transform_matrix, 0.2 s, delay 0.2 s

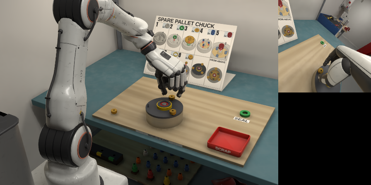R 614 -35 104, 1 0 -100, 13 -99 0, 22, tips 22 37 177, 22 97 179, 9 61 105, -14 57 94, -31 56 84. Base. Camera -450 -595 776, 72 49 -49, 53 -85 -6
matrix: 0.991 0.130 0.014 0.614 0.130 -0.992 -0.002 -0.035 0.014 0.004 -1.000 0.104; gripper: 0.022; thumb: 0.022 0.037 0.177; index: 0.022 0.097 0.179; middle: 0.009 0.061 0.105; ring: -0.014 0.057 0.094; little: -0.031 0.056 0.084
base: 0.000 0.000 0.000

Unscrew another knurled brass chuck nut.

matrix: 0.767 -0.642 0.000 0.614 -0.642 -0.767 -0.004 -0.034 0.002 0.003 -1.000 0.102; gripper: 0.021; ring: -0.015 0.057 0.094; little: -0.030 0.055 0.084
